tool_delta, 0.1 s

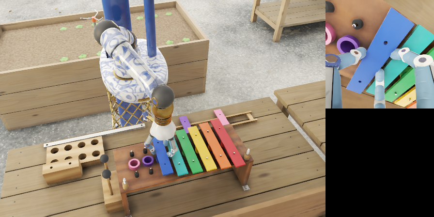R -22 838 701, -2 100 -1, 97 2 26, 45, tips 0 -35 147, 25 14 146, -24 14 146. Base. Camera 1040, -2 67 74, 100 3 0

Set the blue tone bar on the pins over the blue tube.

R500500505500500500485t500513497i498492498m503492498 B500500500
